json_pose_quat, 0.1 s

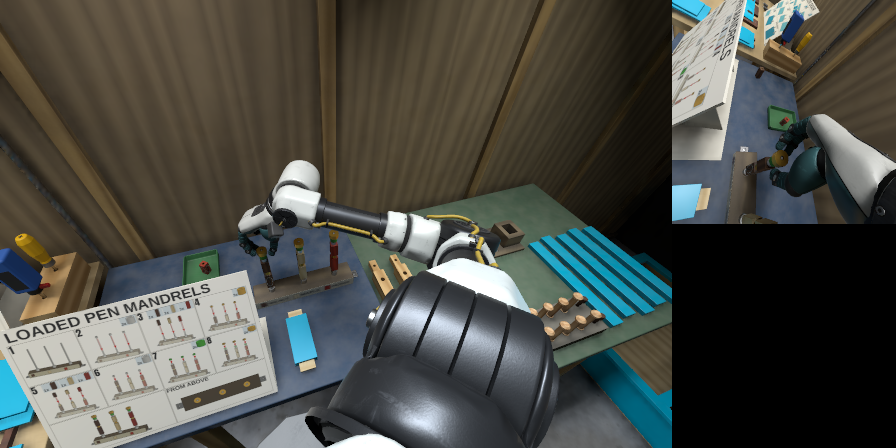R 428 -373 1003, -1 0 -100, 92 39 -1, 27, tips 16 25 124, 24 67 126, 6 66 125, -10 43 56, -22 42 51. Base. Head -58 45. Camera 34 -75 1552, 38 -60 -71, -85 -53 0
{"arm": {"position": [0.428, -0.373, 1.003], "rotation": [0.003, -0.554, -0.832, 0.002], "gripper": 0.027, "thumb": [0.016, 0.025, 0.124], "index": [0.024, 0.067, 0.126], "middle": [0.006, 0.066, 0.125], "ring": [-0.010, 0.043, 0.056], "little": [-0.022, 0.042, 0.051]}, "base": [0.000, 0.000, 0.000], "head": [-1.009, 0.782]}

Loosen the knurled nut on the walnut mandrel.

{"arm": {"position": [0.428, -0.372, 1.004], "rotation": [-0.002, -0.715, -0.699, -0.001], "gripper": 0.026, "thumb": [0.015, 0.026, 0.124], "ring": [-0.011, 0.042, 0.056], "little": [-0.021, 0.041, 0.051]}}
